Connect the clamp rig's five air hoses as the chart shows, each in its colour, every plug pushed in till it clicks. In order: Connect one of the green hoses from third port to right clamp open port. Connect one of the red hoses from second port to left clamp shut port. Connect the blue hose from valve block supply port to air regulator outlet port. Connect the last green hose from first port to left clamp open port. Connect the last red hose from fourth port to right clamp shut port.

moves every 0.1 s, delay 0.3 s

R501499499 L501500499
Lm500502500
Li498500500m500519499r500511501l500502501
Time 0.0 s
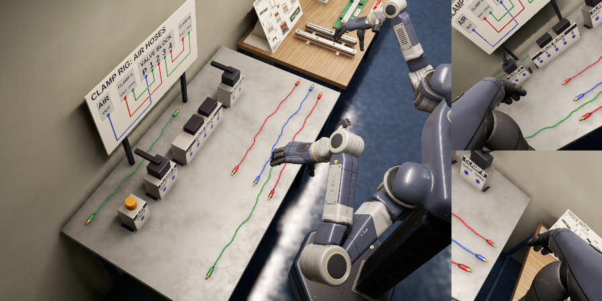C555 R637769576500600500413500549096t515488623i521606624m504606625r487607622l472604602e701767523 L561750410500600500587500451096t515512623i521394624m504394625r487393622l472396602e567723324

Li496500500m500544485r500542494l502524507
Li495500500m501555462r502563467l506554496
Lm502540457r503550448l507561468
Li498500500m502517470l505538455
Lm501504488l501511465
Lm500501494l500500486
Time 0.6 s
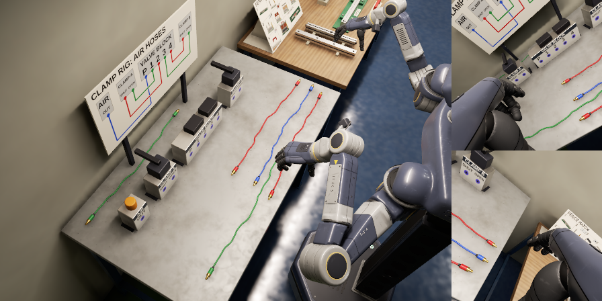C555 R637769576500600500413500549096t515488623i521606624m504606625r487607622l472604602e701766523 L561751410500600500587500451076t515512623i517395624m505448599r488450602l476438605e567723324

Lm500500495r500499495l500499494
Rm500498500
Ri498500500m500481499r500489501l500498501 Lr500500498
Ri496500500m500456485r500458494l502476507 Lr500500499
Ri495500500m502445462r502437467l506446496
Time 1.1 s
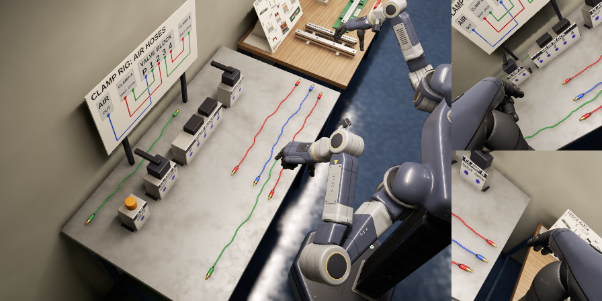C555 R637769576500600500413500549096t515488623i521606624m504606625r487607622l472604602e701766523 L561751410500600500587500451072t515512623i515394624m506456575r490460568l478462561e567723324

Rm502460457r503450448l507439468
Ri498500500m502483470l505462455
Rl501489465
Rm500499494l500500486
Rm500500495r500501495l501500495
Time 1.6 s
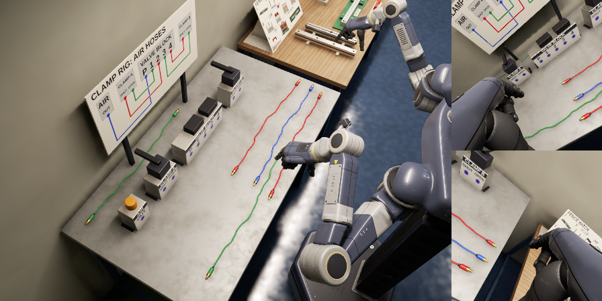C555 R637769576500600500413500549072t515488623i516604624m506545585r490540580l478541586e701766523 L561751410500600500587500451072t515512623i515394624m506456574r490460566l479461560e567723324

Rl501501497 B503502500
Rr500500498l501501499 B509506500
Rr500500499l500501499 B518512500
B527518500
B535524500
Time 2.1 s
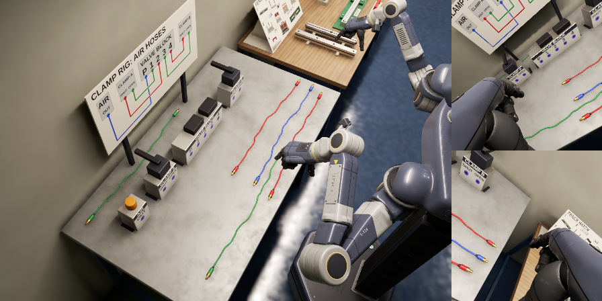C555 R637769576500600500413500549072t515488623i515605624m506544575r490540567l479538560e701766523 L561750410500600500587500451072t515512623i515394624m506456574r490460566l479461560e566723324

L495501498 B541528500
B546532500
B550534500
B553536500
B554537500
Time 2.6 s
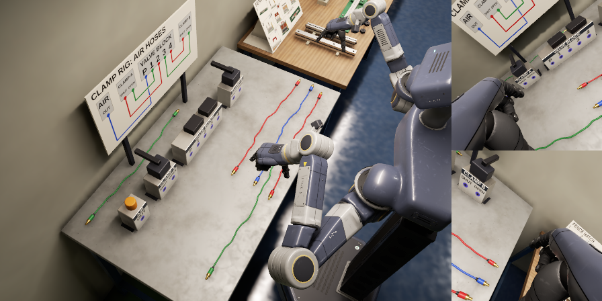C555 R614769574500600500413500549072t515488623i515605624m506544574r490540566l479539560e681766521 L538750408500600500587500451072t515512623i515394624m506456574r490460566l479461560e547724322

B553536500
B551534500
B547532500
B542529500
B536525500
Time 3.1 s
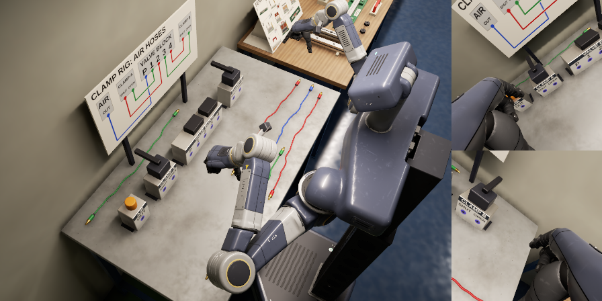C555 R578769571500600500413500549072t515488623i515606624m506544574r490540566l479539560e646766518 L502751405500600500587500451072t515512623i515394624m506456574r490460566l479461560e512723319

B528520500
B520514500
B512507500
hold
hold
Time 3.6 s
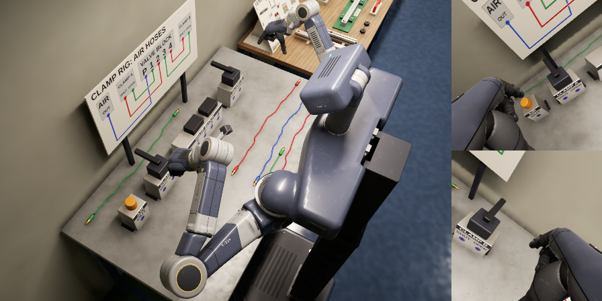C555 R554769568500600500413500549072t515488623i515606624m506544574r490540566l479539560e620767515 L477751402501600500587499451072t515512623i515394624m506456574r490460566l479461560e486723316

hold
hold
hold
hold
R500503499e500504500 L500503498e500504500
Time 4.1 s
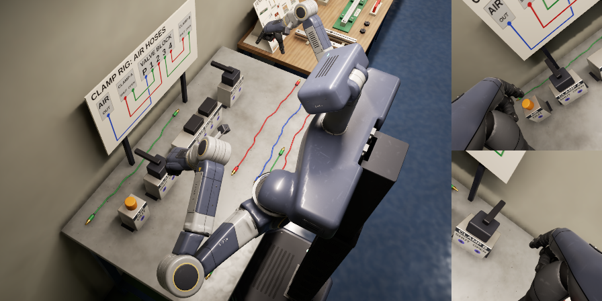C555 R553769569500600500413500549072t515488623i515606624m506544574r490540566l479539560e617767515 L477750403500600500587500451072t515512623i515394624m506456574r490460566l479461560e482723316

R503509499e500510500 L502509499e500510500
R503513499e500514500 L503513499e500514500
R501511499e500512501 L502512499e500512501
R500505499 Le500505501
hold
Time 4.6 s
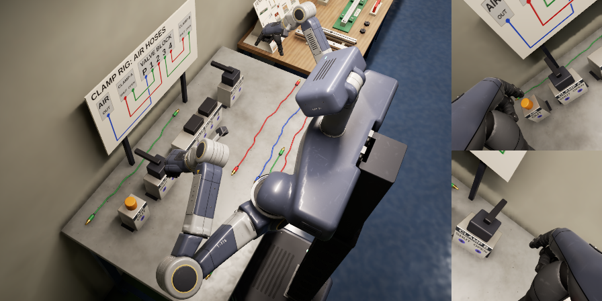C555 R553772569500600500413500549072t515488623i515606624m506544574r490540566l479539560e616769515 L476754403500600500587500451072t515512623i515394624m506456574r490460566l479461560e482725316

hold
hold
hold
R496500494503498499500t500504501i500496501 L489504498499500501500t500496501i500504501
R490500488507495498500t500512501i500489501 L475509498497500502500t500488501i500511501
R483500482511493498500i500488501 L462514497496499502500i500512501
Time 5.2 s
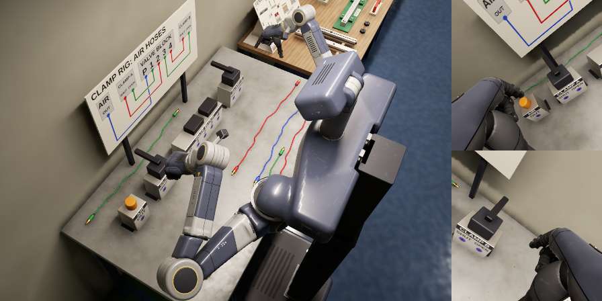C555 R553774569500600500413500549072t515488623i515606624m506544574r490540566l479539560e616772515 L476756403500600500587500451072t515512623i515394624m506456574r490460566l479461560e482728316

R479500478514491497500t500513500i500487500 L451519497495499503500t500487500i500513500
R478500476515490496500t500512500i500487500e498504497 L442522497494499504500t500488500i500513500e497508503
R478500476515490496500t500513500i500487500e497508495 L436523496493498505500t500486500i500513500e495505507
R479501477515490497500t500513500i500487500e494510495 L434524496493498505500t500487500i500513500e492506511
R478502476515490497500t500512500i500488500e495508496 L434525497493499505500t500488500i500512500e489506515
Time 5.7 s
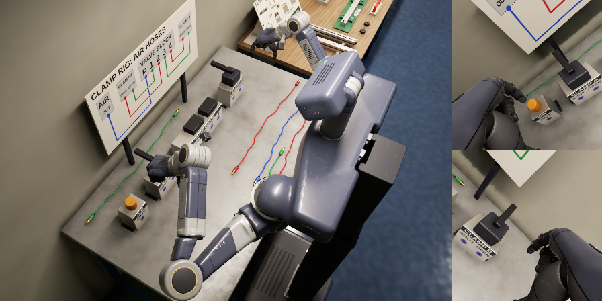C555 R546774563503599516408497539052t515501624i515591625m506544574r490540566l479539560e615775513 L460762402498600493588499452052t515499624i515408625m506456574r490460566l479461560e482733316

R479501477515490496500t500510500i500490500 L434525496494499505500t500490500i500510500e488506519
R479501477515490496500t500508500i500496500 L434525496495499505500t500492500i500504500e487509522
R479501477515490497500t500502500i500497500 L436529498497499504500t500498500i500503500e487513524
R480502477515490497500t500503500i499498500 L440535500t500497500e487517527
R482501480513491497500t500503499i500496499l500500499 L451545504t500494499i500508499m500500499r500500499l500499499e489522528
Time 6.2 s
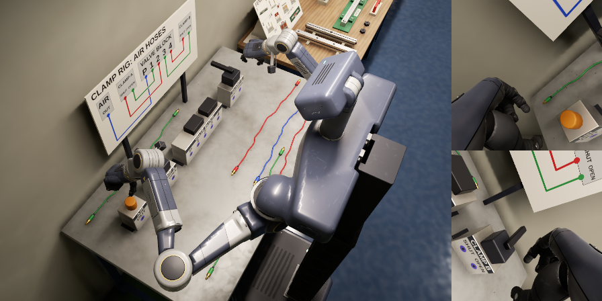C555 R533775551504589545402495519023t515520624i516572625m506544574r490540566l479539560e614779511 L423776400491598480589499455023t515480624i516428625m506456574r490460566l479461560e477736323

R485501483511492497500t501513497i501487497m500500497r500500497l500500498 L462556508t500498500i499501500m500500501r499500500l500499500e492527529
R490501488508494498500t500503499i500497499m500500499r500500499l500500499 L471562511t500493499i500507499m500500499r500500499l500500499e493530533
R493500491506496499500t501508498i501492498m500500498r500500498l500500499 L477563512t500502500i500497500m500500501r500500501l501500500e496530535
R497500495t499494502i499507502m500500502r500500502l500500501 L483557511e499526533
L489547508
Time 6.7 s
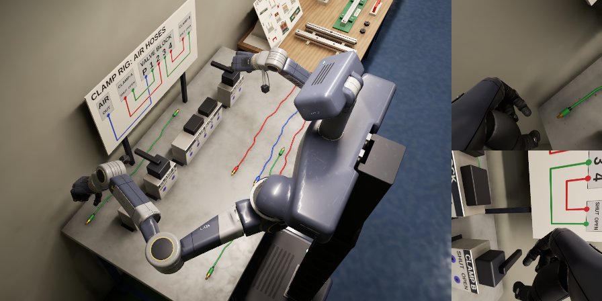C555 R522775540500574567400499501011t515528623i516565624m506543573r490540566l479539559e610781511 L393799401489597477589499455012t515473624i515434625m506457574r490460566l478461559e471746338

L494534504
L498522502
L500510501
L501502500500500500500
hold
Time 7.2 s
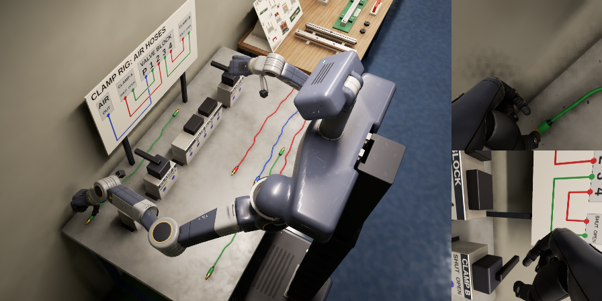C555 R520775538498571571400500497014t515526624i515568625m506543574r490540566l479539559e610781510 L384828405489597477589500455016t515475624i516432625m506457575r490460567l479461559e470758354

hold
L501499500
hold
hold
R502499499 L502498500
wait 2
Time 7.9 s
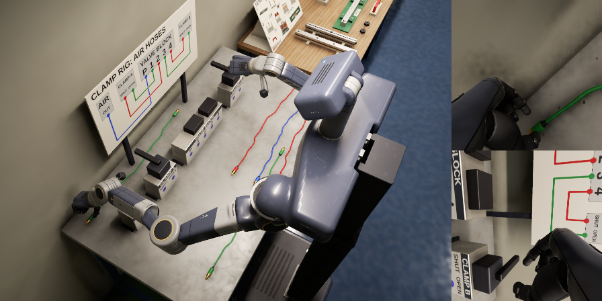C555 R520775538498571571400500497015t515525625i515568625m506543574r490540566l479539559e610781510 L384831406489597477589500455016t515475624i516432625m506457575r490460567l479461559e470760355

hold
L500506496500502500500t500499500m500500499r500500499
L499512494500504501500t500494499i500505499m500500498r500500498l500500499
L500514496t500499500i499500500m500500499r500500499l500500501
L501512498500501500500t500495499i500504499m500500499r500500499l500500499
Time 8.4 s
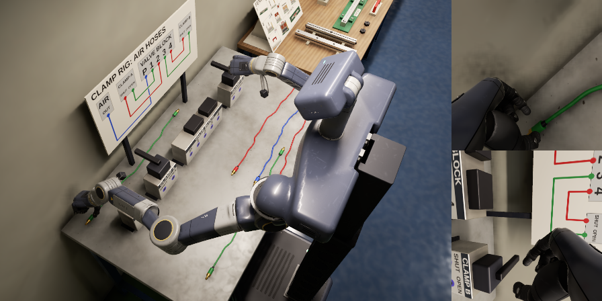C555 R520775538498571571400500497015t515525625i515568625m506543574r490540566l479539559e610781510 L384830406488597477589500455016t515475624i516432625m506457575r490460567l479461559e470760355

L501507500t500500501i500500501m500500501r500500501l500500501
L502504499t500498501i500502501
hold
Lt500497500i500504500
L501505499t501496500i501505500
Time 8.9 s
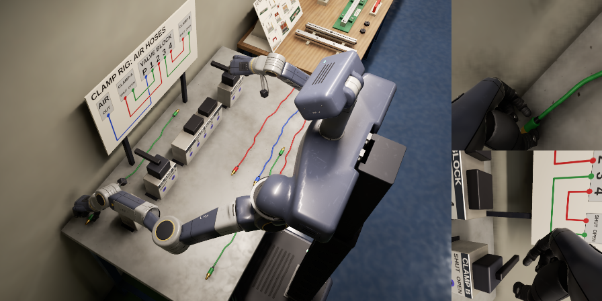C555 R520775538498571571400500497015t515525625i515568625m506543574r490540566l479539559e610781510 L383836405487596477588500452010t515471624i515435625m506457574r490460566l479461559e471763356

Lt501495500i501506500
Lt501495500i501506500
Lt501495500i501506500
L504504498500500499500t500498500i501507500
L504503498t501495498i501508497r500500499l500500499
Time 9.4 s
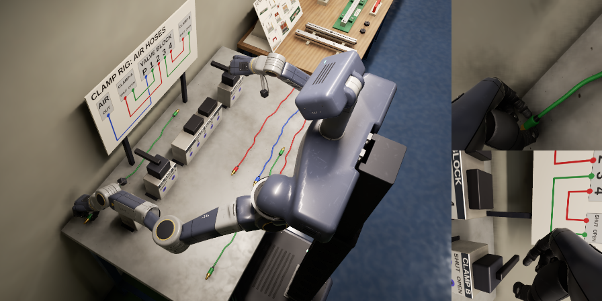C555 R520775538498571571400500497015t515525625i515568625m506543574r490540566l479539559e610781510 L383836405486596477587501452005t514467624i515438626m506457574r490460566l479461560e471763357

L503500498t502488496i503515494m500500497r500500497l500500497
L503494498t502482493i504520491l501500497
L502480498t502483494i503515494m500500497r500500497e496489493
L501470499t501489496i501509497m500500497r500500497l501499498
L502479499t501490497i500508497m500500497l501500498
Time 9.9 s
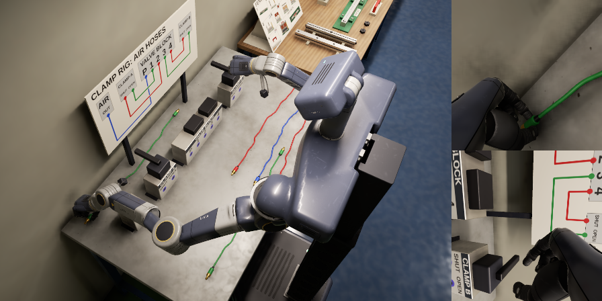C555 R520775538498571571400500497015t515525625i515568625m506543574r490540566l479539559e610781510 L383835405487597477587500451002t515466624i516441625m506456573r490460564l478461558e471763356

Lt500492498i500508498m500500497r500500497l500500498
L501499500m500500497r500500497l500500498
Lm500500497l500500498
L502498500t501491497m500500497r500499498l500499498
L507490497
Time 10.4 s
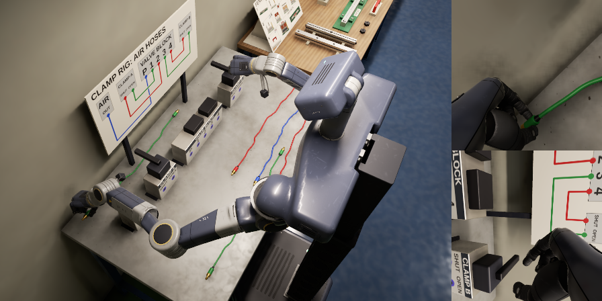C555 R520775538498571571400500497015t515525625i515568625m506543574r490540566l479539559e610781510 L384827404487597477588500452002t515466624i516441626m507456568r490460560l479460555e470758352

L514479493m500499497r500499498l500499499
L520467492t501490497i501509497l500499499
L524457495r499499499l500499499e502482474
L525452500t501489496i502511496e500478480
L523451505t501487496i502513496r499499499e499477487
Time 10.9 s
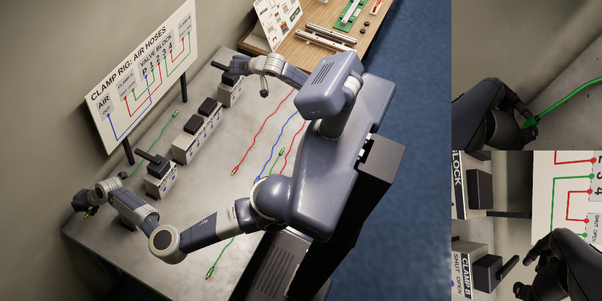C555 R520775538498571571400500497015t515525625i515568625m506543574r490540566l479539559e610781510 L387821403487596477587500452002t515465624i516441626m507455564r490459557l479459552e471757347

L520450507t502485495i503514495r500498499e497477494
L517448506t502483494i503516494e496475498
L512447504t502482494i503518493e497474499
L507446502t502482493e496472503
L504446500e496472504
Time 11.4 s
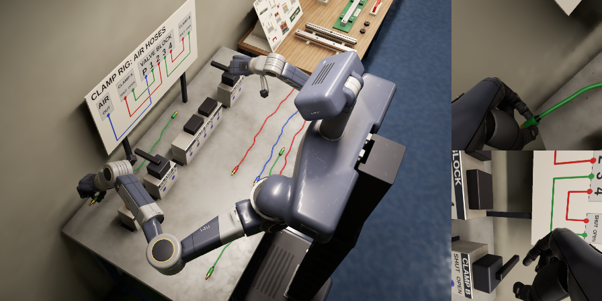C555 R520775538498571571400500497015t515525625i515568625m506543574r490540566l479539559e610781511 L399794404487596477588501452002t515465624i516441626m507455563r490457556l478458551e471746336

L504446500500500501500t502487496i502512496e499472503
L505446499501499507500t501492498i501508498
L507446499502499513500
L508446497502499516500
L509447497502499516500t501491497i501509496
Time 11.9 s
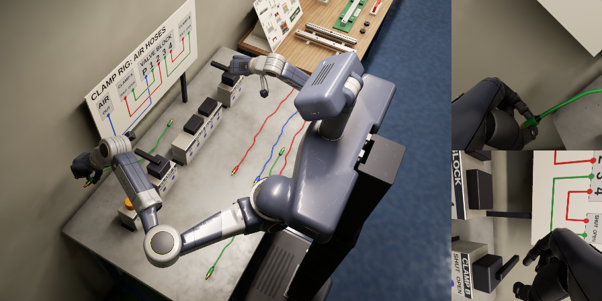C555 R520775538498571571400500497015t515525625i515568625m506543574r490540566l479539559e610782511 L402765405485596478588503452002t515465624i516441626m507455563r490457556l478458551e470731336

L508448497502499516500e503492495
L508448498502499516500i501508497e500500499
L508449498502499516500t501489497i501509497e499502501
L508449497502499516500t502487496i502511497e498504503
L508448497502499516500t502486496i502513496e496505507
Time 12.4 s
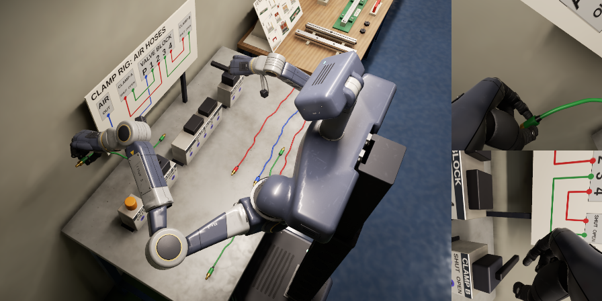C555 R520775538498571571400500497015t515525625i515568625m506543574r490540566l479539559e610781511 L405735404457588481583531454003t515466624i516441625m507455563r490457556l478458551e473722331

L508448498502499516500t502488496i502512496e496501508
L508448498502499516500t502486495i502514495e496498509
L509448498502499516500t502488496i502512496e495500511
L508449497502498516500t502490497i502510497e493503516
L508449498502498517500t502491497i501509497e495499513
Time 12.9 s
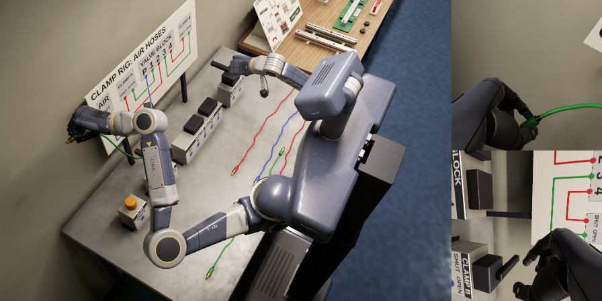C555 R520775538498571571400500497015t515525625i515568625m506543574r490540566l479539559e610781511 L408705403432572483570557457002t515465624i516441625m507455563r490457556l478458551e472723333

L507450498502499517500t502489497i501511497e496497513
L508449497502499517500t502487496i501513496e496497513
L508449497503499516500t503485495i503514495e495498517
L507450497502499516500t504483494i503516494e496497516
L506456498502499515500t504481493i503517493e496499517
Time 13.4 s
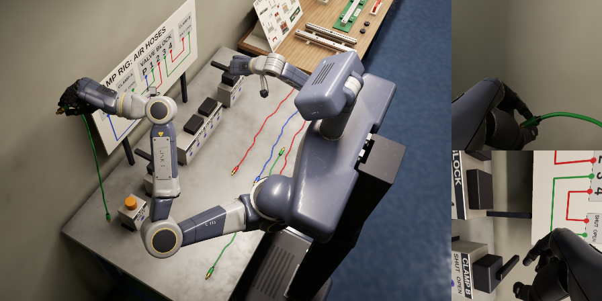C555 R520775538498571571400500497015t515525625i515568625m506543574r490540566l479539559e610781511 L411676403414548484550577461002t514465624i516441626m507455563r490457556l478458551e470722340

L506463498502499513500e497498514
L504472498501499509500
L503480498501500507500
L503489498
hold
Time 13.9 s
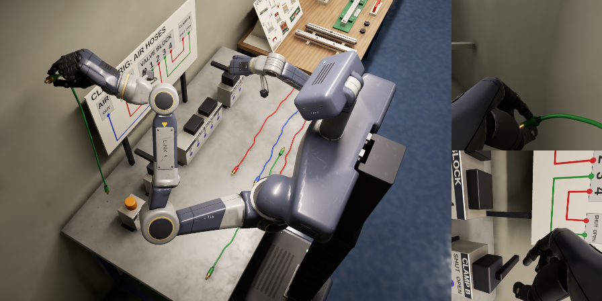C555 R520775538498571571400500497015t515525625i515568625m506543574r490540566l479539559e610781511 L414651402404524483529589465002t514465624i516442625m507455563r490457556l478458551e468720348

hold
hold
hold
hold
L502500498
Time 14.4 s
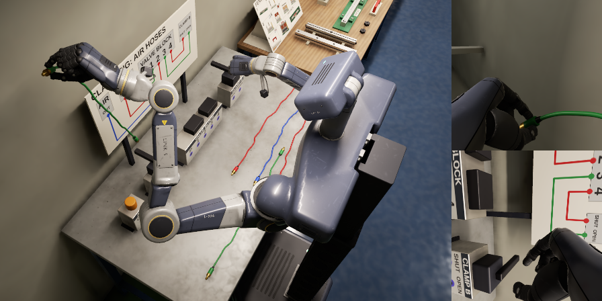C555 R520775538498571571400500497015t515525625i515568625m506543574r490540566l479539559e610781510 L414647401403520484525591466002t514465624i516442625m507455563r490457556l478458551e468719349

hold
hold
hold
hold
hold
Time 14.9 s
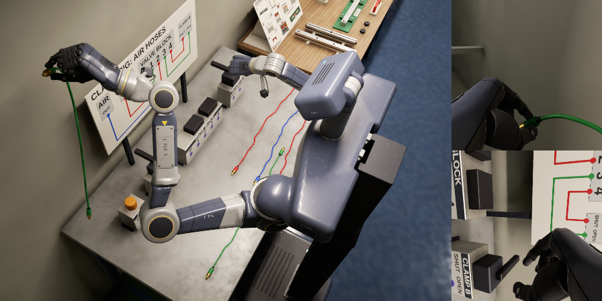C555 R520775538498571571400500497015t515525625i515568625m506543574r490540566l479539559e610781510 L414647401403520484525591466002t514465624i516442625m507455563r490457556l478458551e468719349

Lt505481493
hold
Le498505505
Le495512516
Le494515523
